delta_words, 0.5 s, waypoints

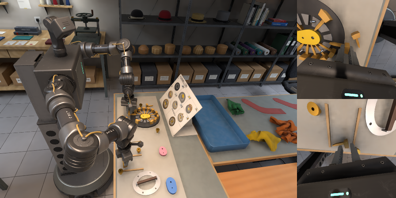R -73 838 508, 0 100 0, 46 0 -89, 24. L -87 837 913, 0 100 1, -100 0 5, 14. Base. Camera 904, 4 61 79, 100 -7 0

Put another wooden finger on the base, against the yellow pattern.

R right 0 tipaway 0 L right 3 down 10 away 2 close 5 B501500500
